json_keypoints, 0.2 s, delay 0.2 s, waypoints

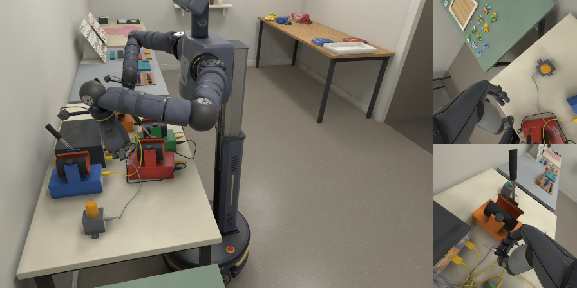R 376 -266 962, 14 25 -96, 2 -97 -25, 10, tips 15 34 124, 24 58 126, 6 59 124, -10 42 56, -22 41 51. L 441 372 1133, -24 -63 -74, 14 -78 61, 29, tips 15 -25 124, 23 -68 126, 6 -69 125, -10 -40 66, -22 -39 59. Base. Camera 457 1328 1711, -30 -80 -52, -94 33 4
{"right": {"points": [359.2, -295.8, 1077.0, 375.9, -251.6, 965.7, 376.5, -281.0, 958.2], "thumb": [14.7, 33.5, 123.8], "index": [23.6, 58.3, 125.6], "middle": [6.2, 59.5, 124.3], "ring": [-10.3, 41.9, 56.4], "little": [-21.7, 41.1, 51.5]}, "left": {"points": [469.7, 446.8, 1221.8, 444.2, 352.8, 1147.6, 437.6, 390.6, 1117.8], "thumb": [14.6, -24.9, 124.3], "index": [23.3, -68.4, 125.6], "middle": [6.1, -68.6, 125.2], "ring": [-9.8, -40.3, 65.8], "little": [-21.6, -39.2, 59.2]}, "base": [0.0, 0.0, 0.000]}

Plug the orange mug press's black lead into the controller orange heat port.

{"right": {"points": [371.3, -289.7, 1079.5, 386.2, -248.6, 967.3, 388.0, -267.8, 962.3], "thumb": [17.7, 54.4, 115.9], "index": [21.5, 46.8, 121.4], "middle": [5.3, 51.1, 120.7], "ring": [-9.6, 41.0, 57.3], "little": [-20.8, 39.7, 52.8]}, "left": {"points": [468.0, 447.0, 1222.4, 444.4, 352.5, 1148.2, 437.1, 390.6, 1118.2], "thumb": [14.0, -24.3, 124.3], "index": [23.3, -69.3, 125.6], "ring": [-9.8, -40.4, 66.0], "little": [-21.0, -39.0, 58.4]}, "base": [-0.8, 0.0, 0.000]}
